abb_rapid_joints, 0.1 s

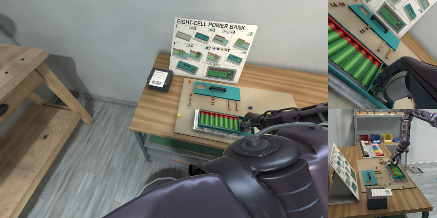R joints 35 112 -103 124 -4 -32 127, 183 -473 56, -9 8 -99, 75 -65 -11, 3, tips 13 30 105, 20 46 105, 6 46 106, -9 36 47, -18 35 43. Torso joints 703. Base. Camera 111 -36 612, 49 -25 -84, -46 -89 0
MoveAbsJ [34.6,111.9,-102.5,124.1,-4.4,-32.2,126.6], vmax, fine, tool0;
g_MoveTo 3.4;
Set_thumb [12.9,29.8,104.9];
Set_index [20.3,45.8,105.5];
Set_middle [5.8,45.8,105.5];
Set_ring [-8.6,36.1,47.3];
Set_little [-18.2,34.7,43.1];
Set_torso [703.3];
Set_base [0.0,0.0,0.0];

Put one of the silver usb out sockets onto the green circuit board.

MoveAbsJ [34.6,111.8,-102.5,124.0,-4.4,-32.2,126.6], vmax, fine, tool0;
g_MoveTo 0.0;
Set_thumb [13.9,36.8,102.9];
Set_index [19.3,42.8,104.5];
Set_middle [4.8,42.8,104.5];
Set_ring [-8.9,35.5,47.0];
Set_little [-17.8,34.7,43.0];
Set_base [0.0,0.1,0.0];
